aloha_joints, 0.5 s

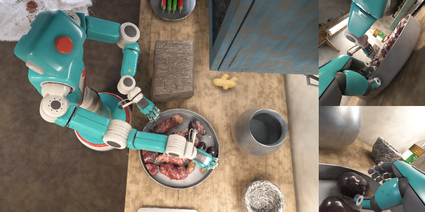R joints 72 18 -7 45 6 -51 32, 581 -271 846, 42 11 -90, 78 -55 30, 39, tips 10 6 82, 14 55 83, 2 55 82, -9 55 80, -19 57 72. L joints 72 13 -89 107 -7 -51 74, 370 -141 826, 47 -44 -77, -53 55 -64, 0, tips 10 -26 81, 16 -37 84, 3 -36 83, -8 -39 80, -18 -40 72. Torso joints 230. Camera 413 -349 1763, -2 27 -96, 100 5 -1
[1.264, 0.231, -1.545, 1.870, -0.115, -0.886, 1.284, 0.01, 0.010, -0.026, 0.081, 0.016, -0.037, 0.084, 0.003, -0.036, 0.083, -0.008, -0.039, 0.080, -0.018, -0.040, 0.072, 1.259, 0.313, -0.126, 0.777, 0.105, -0.884, 0.566, 0.62, 0.010, 0.006, 0.082, 0.014, 0.055, 0.083, 0.002, 0.055, 0.082, -0.009, 0.055, 0.080, -0.019, 0.057, 0.072, 0.230]

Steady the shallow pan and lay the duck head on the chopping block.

[1.258, 0.233, -1.545, 1.874, -0.123, -0.889, 1.288, 0.00, 0.012, -0.038, 0.077, 0.014, -0.027, 0.080, 0.003, -0.032, 0.081, -0.008, -0.037, 0.079, -0.020, -0.037, 0.071, 1.234, 0.308, -0.124, 0.738, 0.100, -0.822, 0.571, 0.61, 0.010, 0.006, 0.082, 0.014, 0.055, 0.083, 0.002, 0.055, 0.082, -0.009, 0.056, 0.080, -0.019, 0.057, 0.072, 0.230]
